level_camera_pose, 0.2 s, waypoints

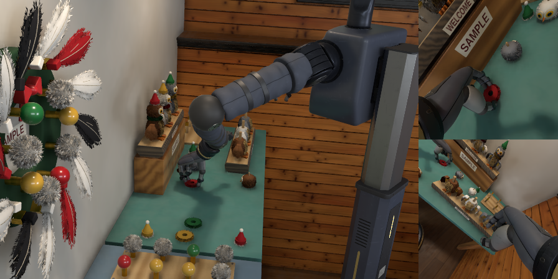R 324 568 1930, 0 100 0, -100 0 -4, 14, tips 14 26 125, 15 68 125, 6 43 74, -10 41 66, -21 39 59. L -21 771 1544, 0 100 0, 82 0 -58, 35, tips 15 -19 124, 23 -69 125, 6 -69 125, -10 -40 60, -21 -40 55. Base. Camera 775, 2 37 93, 100 -5 0
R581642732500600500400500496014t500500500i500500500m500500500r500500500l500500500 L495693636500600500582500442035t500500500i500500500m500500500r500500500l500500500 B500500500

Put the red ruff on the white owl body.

R581642732499600500400499496014t500501500m500500499l500500499 L494693636500600500582500442020t501489498i499505499m500504499r500499497
